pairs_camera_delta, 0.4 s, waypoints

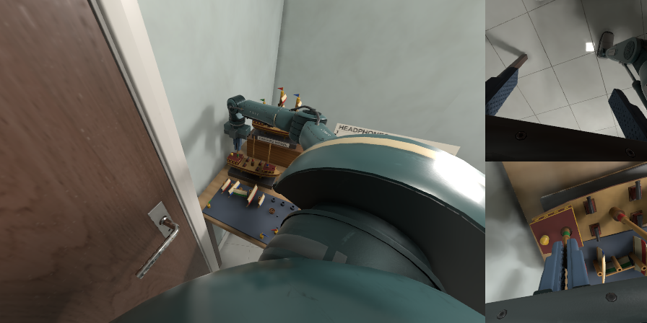R -23 -67 770, 0 75 66, 88 31 -35, 5. L -315 657 80, 0 76 65, 66 -48 57, 110. Base. Head -49 41. Camera 622, 0 -75 -66

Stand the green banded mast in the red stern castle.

R: position x=+0 y=+5 z=+4 rotation rx=-0.5 ry=-4.1 rz=-3.6 grip=-5 | base forward=+0 left=+0 turn_left=+0.0
